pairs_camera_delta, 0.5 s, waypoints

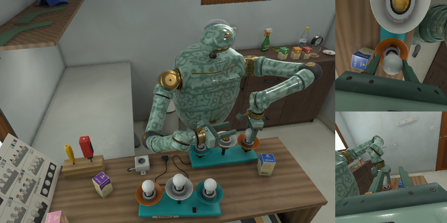R 252 68 925, 95 -21 23, 31 57 -76, 42. L 411 114 1133, 2 79 62, -2 -62 79, 58. Base. Camera 949, -3 -79 -61

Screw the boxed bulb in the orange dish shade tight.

R: position x=+0 y=+0 z=+0 | L: position x=+0 y=+1 z=+0 rotation rx=-1.7 ry=-48.2 rz=-37.5 | base forward=+0 left=+0 turn_left=+0.0
